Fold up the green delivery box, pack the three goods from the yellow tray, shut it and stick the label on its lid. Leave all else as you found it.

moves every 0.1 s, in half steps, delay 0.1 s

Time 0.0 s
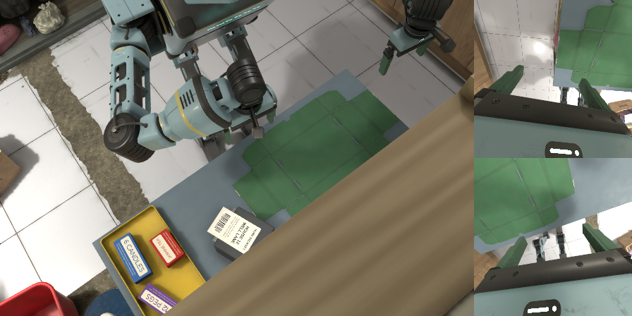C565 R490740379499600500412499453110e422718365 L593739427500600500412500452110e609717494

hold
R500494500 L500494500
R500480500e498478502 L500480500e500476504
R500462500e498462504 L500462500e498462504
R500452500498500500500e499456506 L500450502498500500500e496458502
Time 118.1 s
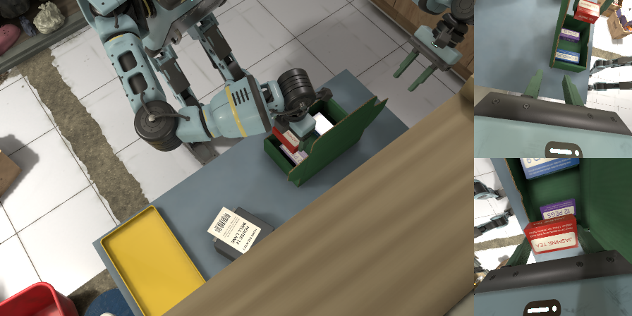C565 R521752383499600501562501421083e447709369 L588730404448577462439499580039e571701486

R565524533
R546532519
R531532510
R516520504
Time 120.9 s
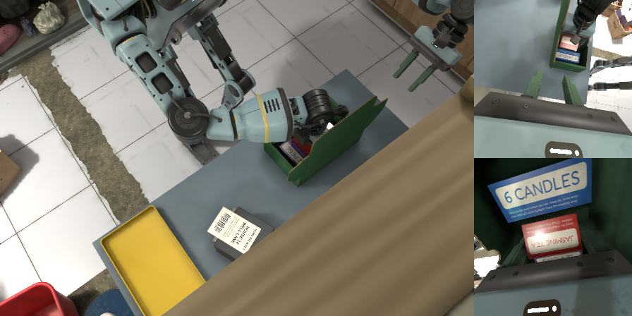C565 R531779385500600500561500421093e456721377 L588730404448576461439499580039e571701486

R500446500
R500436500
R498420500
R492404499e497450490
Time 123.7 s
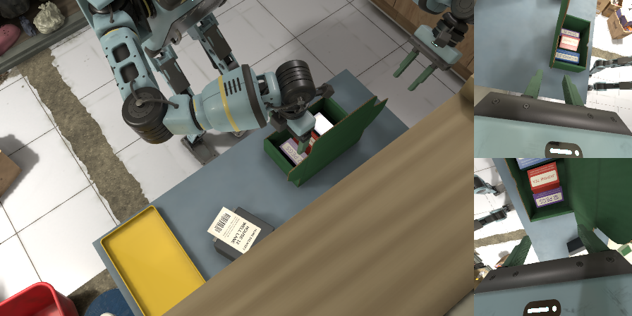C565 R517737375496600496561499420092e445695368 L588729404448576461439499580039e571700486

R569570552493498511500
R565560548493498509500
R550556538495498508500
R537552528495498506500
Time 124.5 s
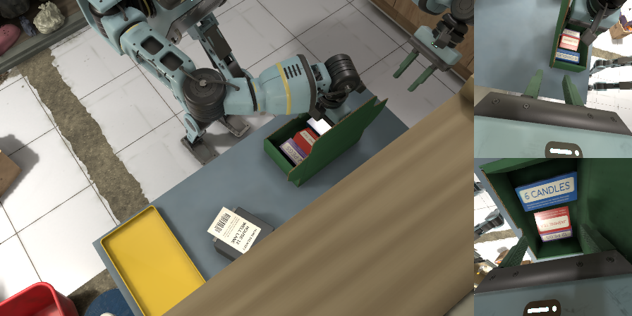C565 R535759388484598489562501422103e468705384 L588730404448577461439499580039e571701486

hold
hold
R496516496
R493536493498502502500e494512495
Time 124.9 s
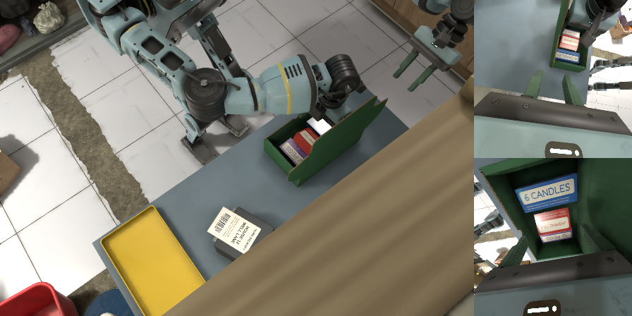C565 R535761388485598488562500422103e467706384 L588730404448576461439499580039e571701486

R489550489498504502500e494518495
R489554489498504502500
R491548491
R494542495
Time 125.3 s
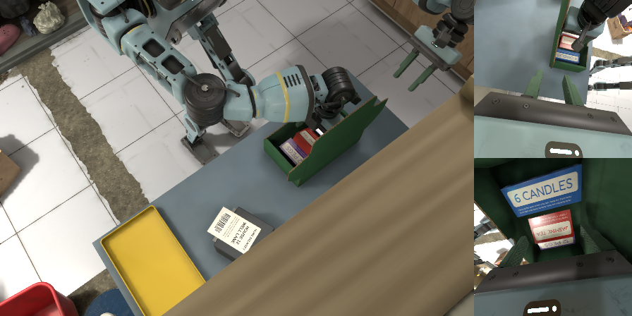C565 R533772386483598487561500420103e466711383 L588730404448577461439499580039e571701486

R498534498
R498530500
R500518500
hold
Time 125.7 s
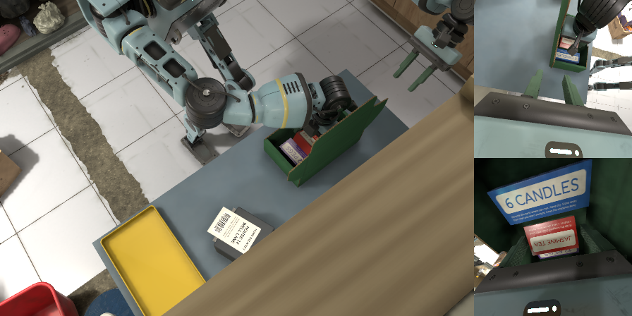C565 R532778385483598487561500420103e466714384 L588730404448577461439499580039e571701486

R500500500
R500500500500500500494
hold
hold
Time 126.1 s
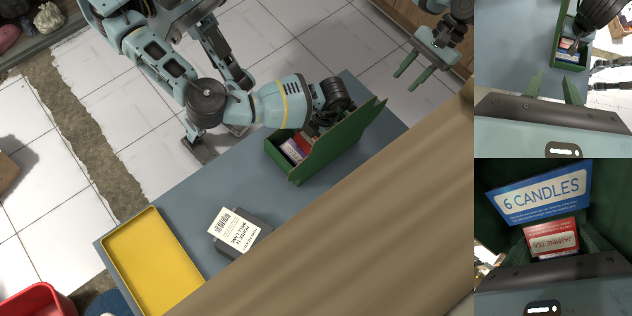C565 R532778385483598487561500420097e466714384 L588730404448577461439499580039e571701486

hold
R500500500500500500487
hold
hold
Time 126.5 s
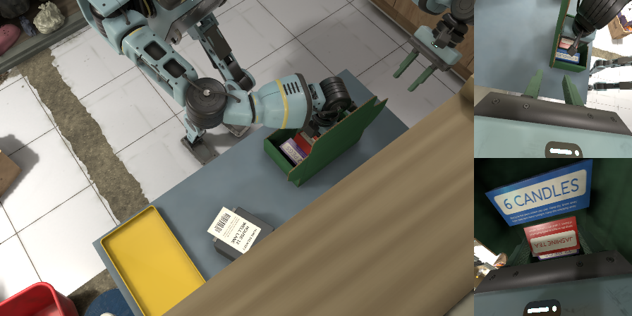C565 R532778385483598487561500421085e466714384 L588730404448577461439499580039e571701486

hold
R500500500500500500490
R500500500500500500490
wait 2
R502492502507500489500
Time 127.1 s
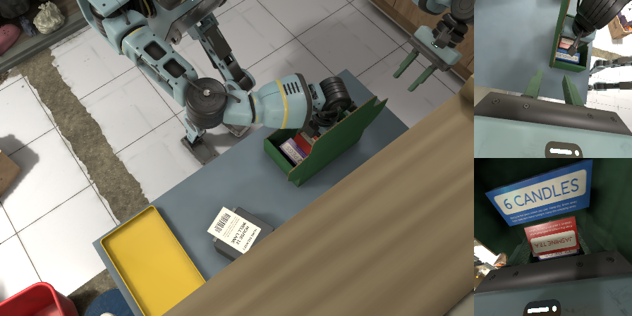C565 R532778385483598487561500421083e466714384 L588730404448577461439499580039e571701486

R504486502517500478500
R504486502526500469500
R506490505530498463500e431518452
R506492503528498463500e430522458
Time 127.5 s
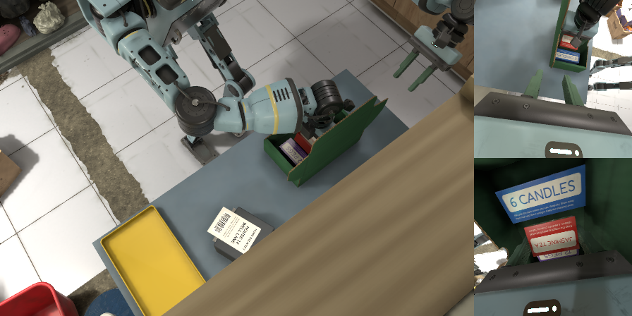C565 R533775386501600501561500421083e455716375 L588730404448576461439499580039e571701486

R504492502526500467500e437522467
R502494502514500479500
R500498502505500492500
hold
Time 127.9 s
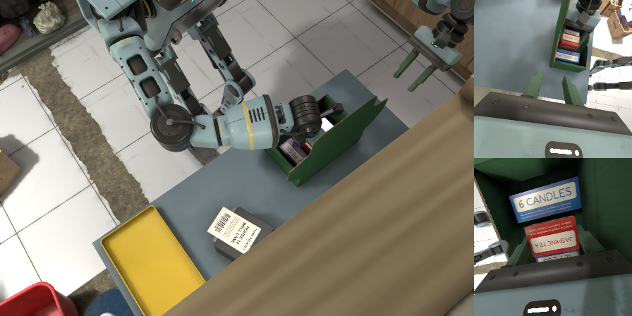C565 R534774386521597515561499421083e446719370 L588730404448577461439499580039e571701486

hold
R498510498
R498520498
R498522500
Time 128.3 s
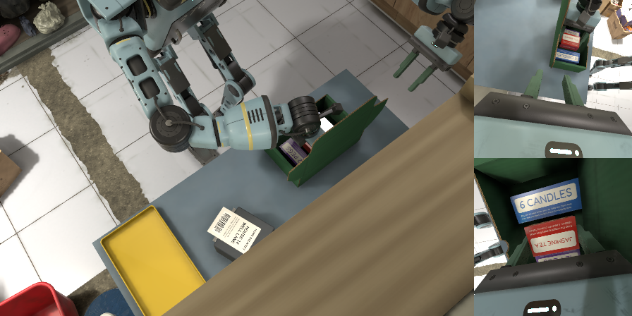C565 R534776386521597515561499421083e446720371 L588730404448577461439499580039e571701486

R500520500
R500518500
R500514500
R500508498
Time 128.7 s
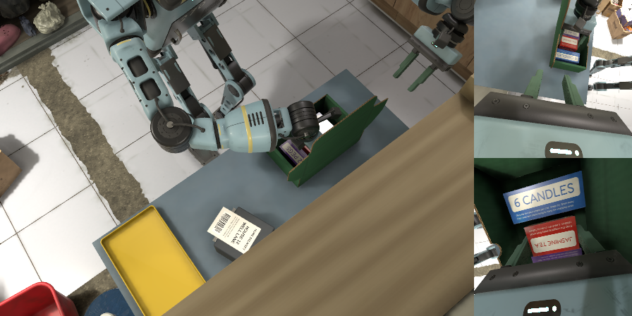C565 R534780386521597515561499421083e446722371 L588730404448577461439499580039e571701486

hold
hold
hold
R500500502500500500514
hold
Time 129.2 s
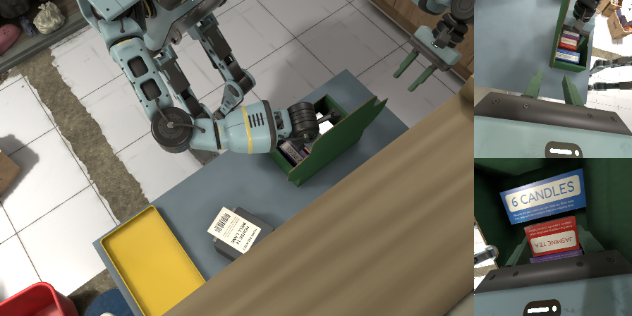C565 R534780386521597515561499421083e446723371 L588730404448576461439499580039e571701486

R500500500500500500506
hold
hold
hold
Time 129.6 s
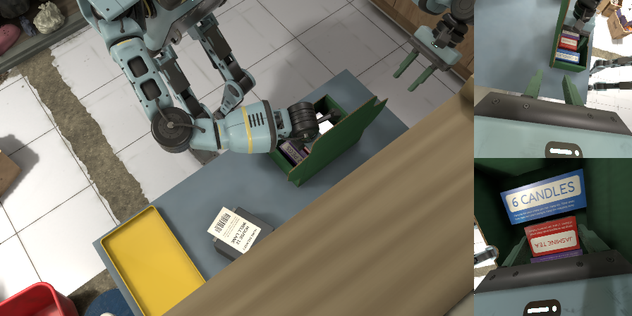C565 R534780386521597515561499421093e446723371 L588730404448576461439499580039e571701486

R498490500
R498474500
R496458498
R494446495500500502500
R491432495497500506500
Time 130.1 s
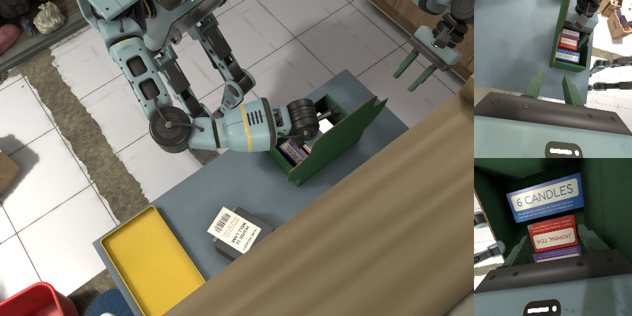C565 R533774386521597515561499421093e445719370 L588730404448576461439499580039e571701486

R487416492493502511500e513444495
R477408485488502517500e511434495
R464404476488502517500e499432492
R452410464490502515500
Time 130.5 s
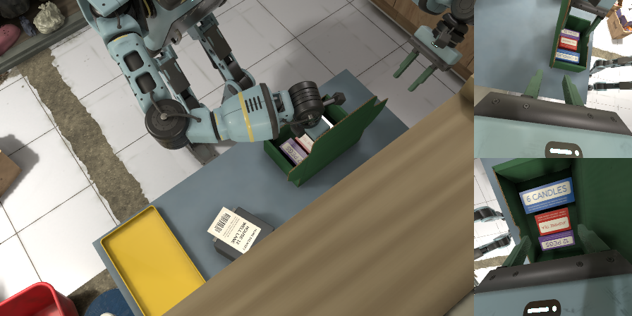C565 R529755383512599509560500420093e446706368 L588730404448576461439499580039e571701486

R445414454490500515500
R444424443490500513493
R455432437495500508500
R468444428500500502474
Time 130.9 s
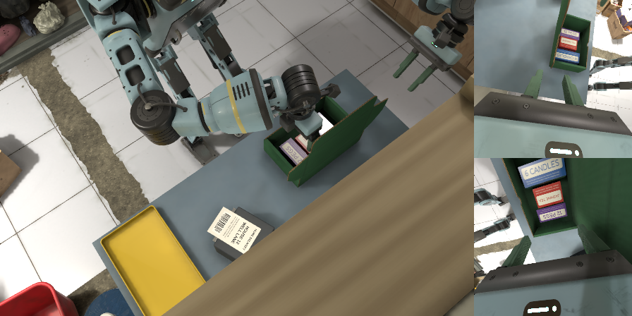C565 R517737373503600502560500420086e440696366 L588730404448576461439499580039e571701486

R480458425504500496500
R490470426507500491476
R494474425507500489500
R497478435505500491488
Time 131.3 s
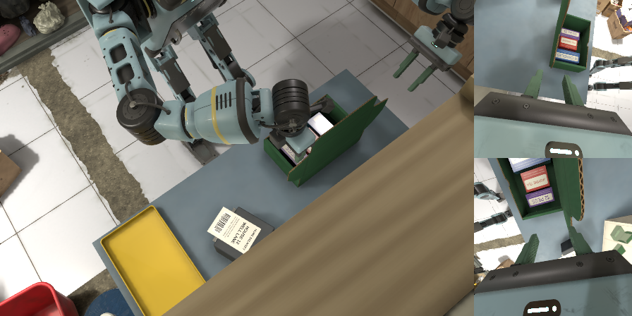C565 R513728356507600506560500420048e436694364 L588730404448576461439499580039e571701486

R499484454503500494500
R501492474502500496500
R501498490
hold
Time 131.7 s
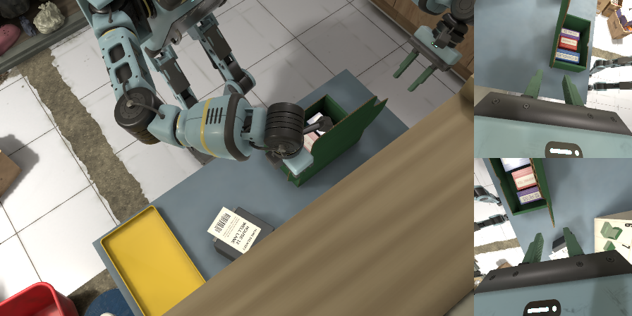C565 R513725348511599509560500420040e437693365 L588730404448577461439499580039e571701486

hold
hold
R502500500 L502500500
R512500503500498500500 L509500507500498500500 B499499497
R527500507500496500500e529490511 L519500514500496500500 B497498492
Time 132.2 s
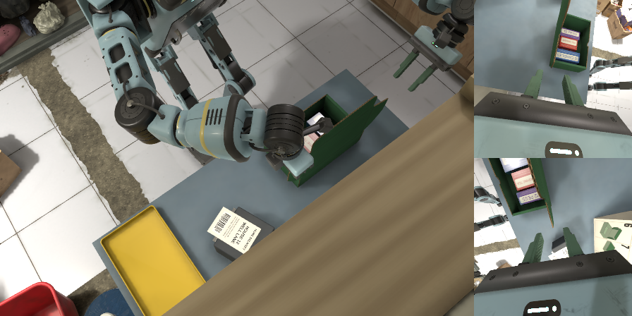C565 R514726348511599509560500420040e437693365 L588730404448576461439499579039e571701486

R535500508500496500500e536486516 L526500521500496500500 B495497488
R533498510498496500500 L524498521500496500500 B494497487
R525500507500496500500 L518500516500496500500 B495498490
R514500504500498500500 L509500507
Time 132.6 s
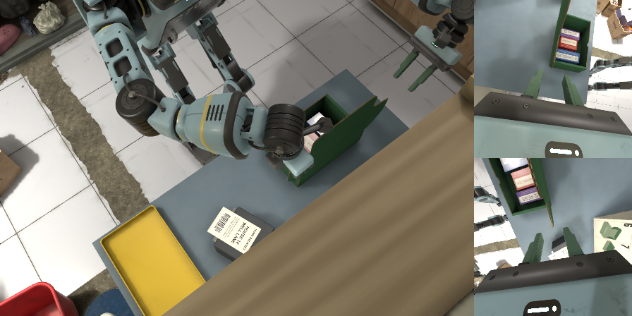C565 R513725347511599509560500420040e438691369 L587730404448577462439499580039e570701485

hold
hold
L500500500
hold
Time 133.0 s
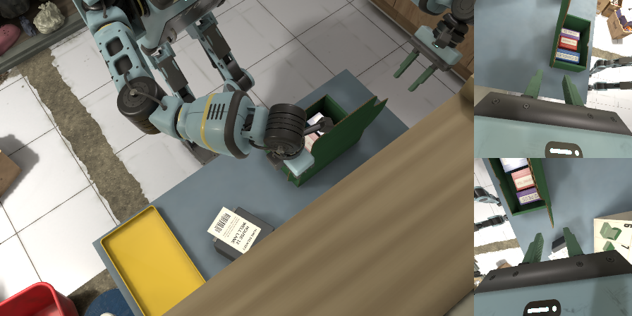C565 R513726348511599508560500420040e438691369 L588730404448576462439499580039e570701485

hold
hold
R502520502500500500493 L491514491500500500496
R504540504500500500482 L482528482500500500489
R506556505 L475538475500502500500
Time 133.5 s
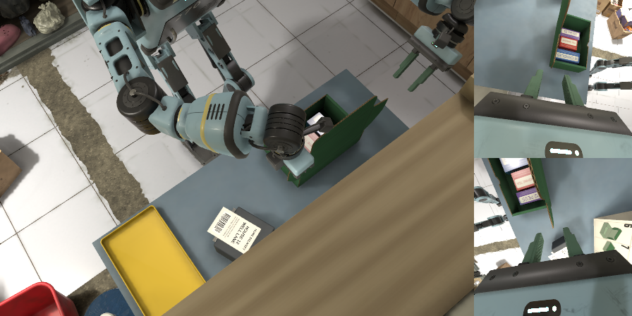C565 R514728348511599508560500420032e438693369 L587732403448576462439499580029e569703485

R506560505500502500489 L471544473498502500494
R505554507 L469546472
R504540504500500500495 L471544473500500498492
R502522502 L474536477
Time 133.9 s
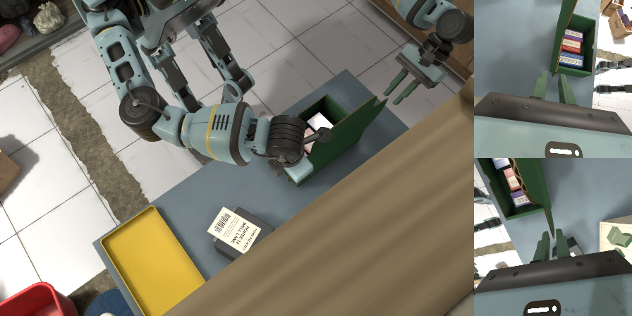C565 R515740349511599508559500419008e437699368 L581741397448576462440500580016e567708482

L480528484500502500500
L491514493
hold
hold
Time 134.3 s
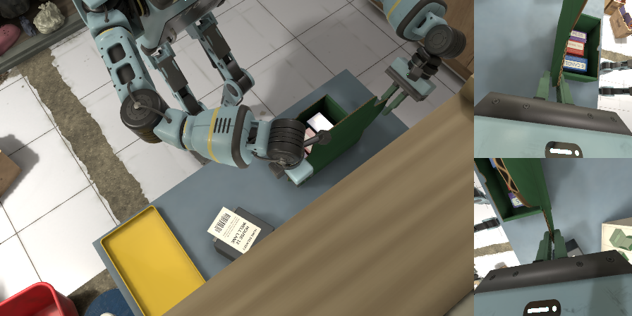C565 R515742349511599508559500420007e437700368 L577746394448577462441500581014e566710481

R500500500500500500493 L500500500500500500494
hold
hold
hold
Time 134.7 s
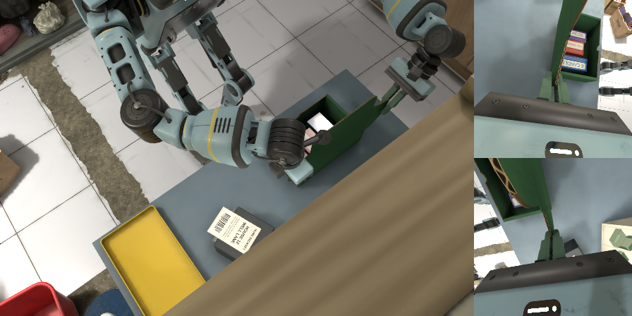C565 R515742349511599508559500420003e437700368 L577746394448577462441500581007e566710481

L500500500500500500493
hold
hold
hold
hold
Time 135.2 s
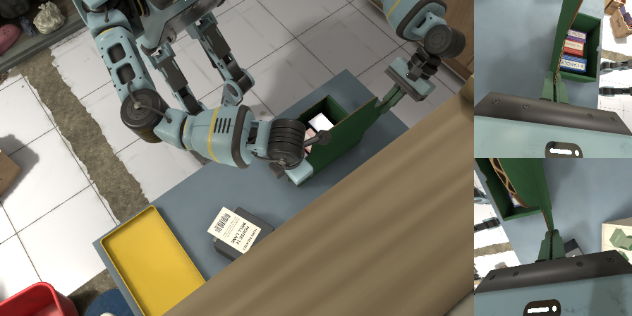C565 R515742349511599508559500420002e437700368 L577746394448577462441500581002e566710481

hold
R500500504500512500500 L498502504500488500500
R497500510500524500500 L493502505500476500500
R496500514498536500500e479498492 L489502511500464500500e538522573
R496500518500544500500e475496493 L485504512500456500500
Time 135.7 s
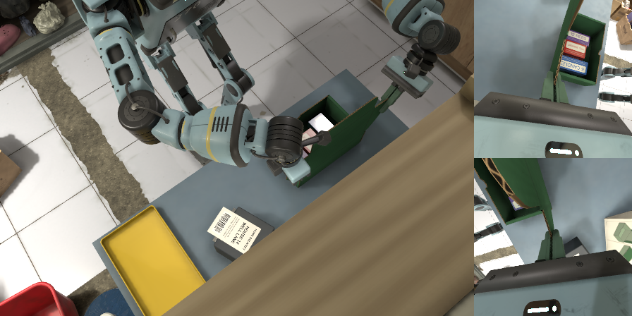C565 R514742351512599506546500411002e434700367 L576746395456577454428501570002e572714492

R496500522500552500500 L481504512502450500500
R497500524500562500500 L477504511502442500500
R499500526500566500500 L473506511502436500500
R501500526500566500500 L471506509502438502500
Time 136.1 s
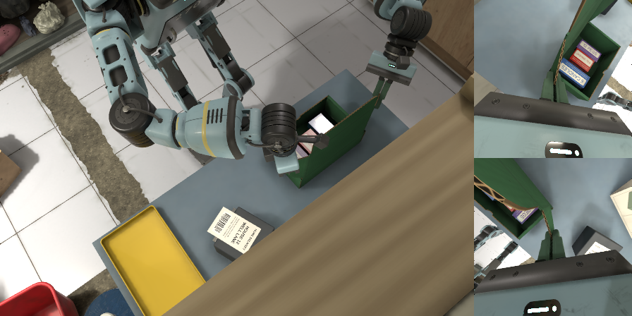C565 R513742356514599500503500400002e431700366 L572746398480576438405501532002e577716508

R505500527500566500500 L469506505502438502500e499522512
R507498525500568500500e510492503 L470506501502436502500e489538489
R511498523500568500500e514490504 L472506497502434502500e485530470
R511500523500566498500e517494506 L473506493500436502500e485516456
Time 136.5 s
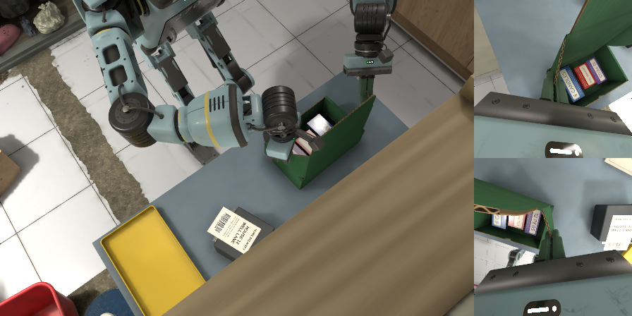C565 R514742361512599493454500411002e432699366 L566746399511576436401501483002e576721507

R513502524498568496500e517498506 L473506491498436500500
R515502524496568496500e521498508 L473508491496434500500
R509506525489558489500 L474512495489444495500
R493518527474532477500 L477520505475466487500
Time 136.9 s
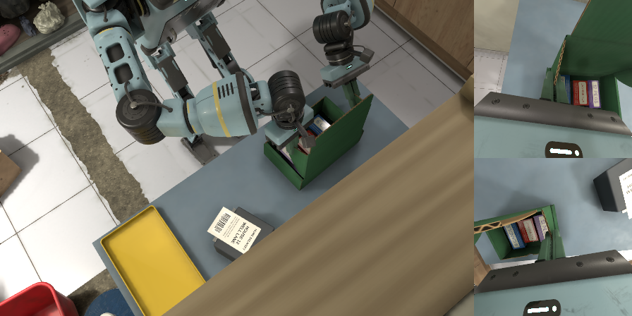C565 R517743367512598483418500443002e435699367 L561746398542572444420500441002e572724496

R481526530461510469500 L478528518464484478500
R477534530455498469500 L483536522459498473500
R479536526455494471500 L487538523459504471500e496554552
R484534520460494477500 L490538519465506472500e493544545
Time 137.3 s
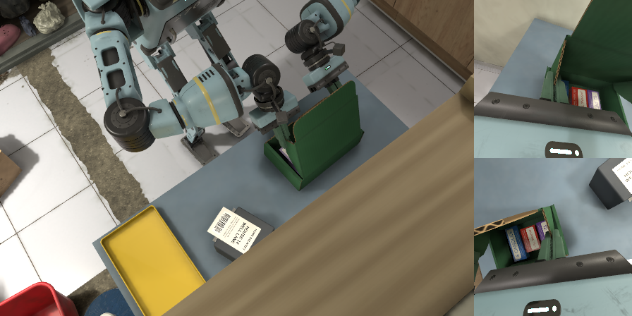C565 R512749373534582453417502444002e425704364 L557752402557540429422498437002e570735503

R488532515468496482500 L492534515470506477500e490540537
R491528511474496485500 L495532511474504479500e489536529
R491526509479496488514 L495528509480504484500
R496514504489498495505 L497520506489504491500
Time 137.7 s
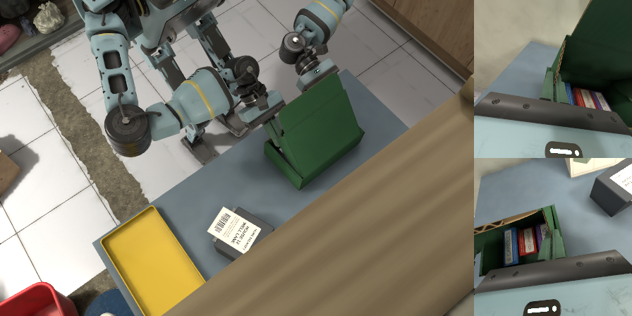C565 R509755376546564438419501441002e424710364 L555758405559513421420500440002e568743510

R500506500498500500513
R502500500
hold
hold
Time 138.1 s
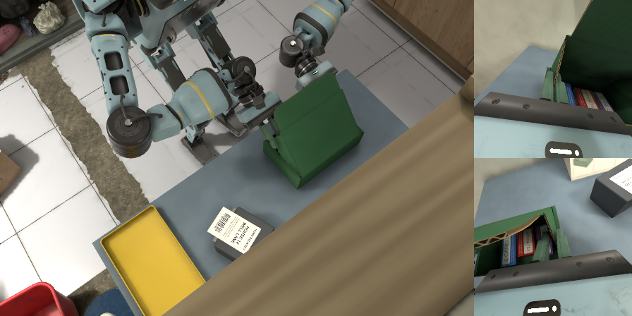C565 R509756376546563437419500441015e424711365 L555758405559510420419500441002e567744510

R500500500500500500505
hold
R498498502
R490488513
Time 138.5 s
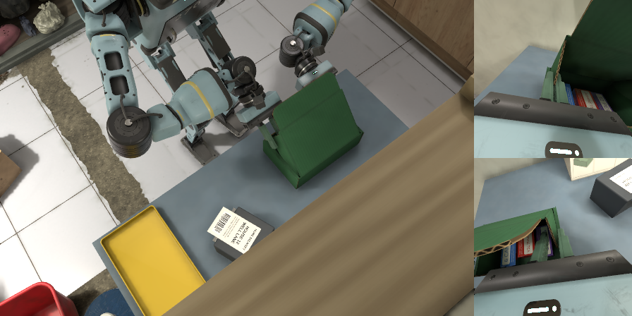C565 R509756376546563437419500441020e424711364 L555758405559510420419500441002e568744511

R481474524e500482498
R468458535
R456446533500500502504
R443436510500498504500
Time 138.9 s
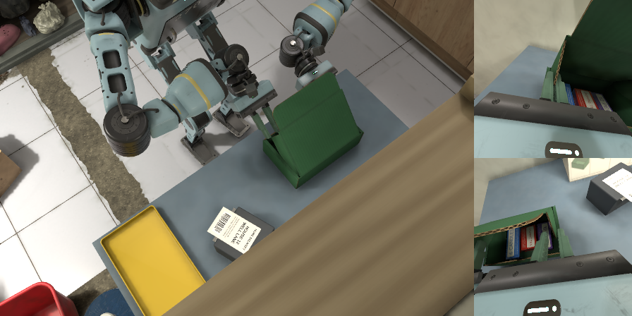C565 R503747383546563438420500440024e423706364 L555758405559510420419500441002e568744511

R443430484501492508508e435450489
R472432481501476524500
R505438489502462538511
R523442495503456547500
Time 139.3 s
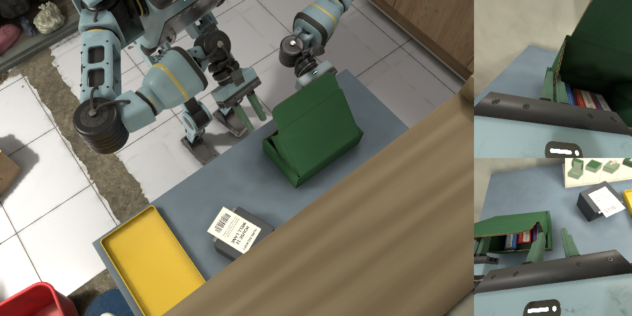C565 R496733380545571446432488428043e412695362 L554758405559510420419500441002e567744511

R530444497505454547511
R538450502505450541500
R547462509506446535508
R562476519507442529500
